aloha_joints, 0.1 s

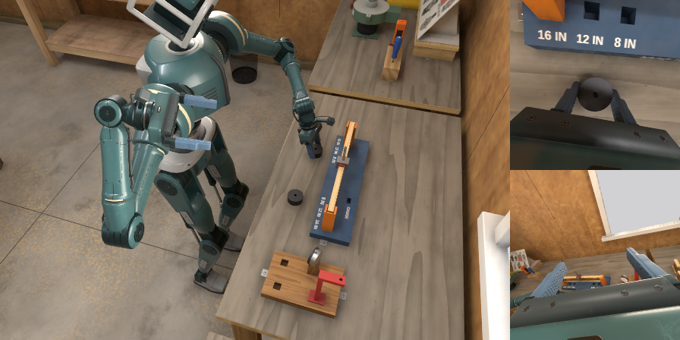R joints 17 67 72 142 -76 95 36, 265 -331 551, 94 29 -19, 27 -96 -11, 110. L joints 46 46 -75 110 -138 73 57, 431 175 17, 29 -5 -96, -14 -99 1, 55. Torso joints 483. Base. Camera 592 -898 1128, -24 61 -75, 94 33 -4
[0.800, 0.806, -1.314, 1.924, -2.412, 1.275, 0.997, 0.50, 0.302, 1.166, 1.248, 2.474, -1.323, 1.653, 0.622, 1.00, 0.483, 0.000, 0.000, 0.000]

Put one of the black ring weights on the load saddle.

[0.815, 0.815, -1.302, 1.952, -2.393, 1.303, 0.999, 0.41, 0.303, 1.165, 1.251, 2.474, -1.321, 1.655, 0.622, 1.00, 0.483, 0.000, 0.000, 0.000]
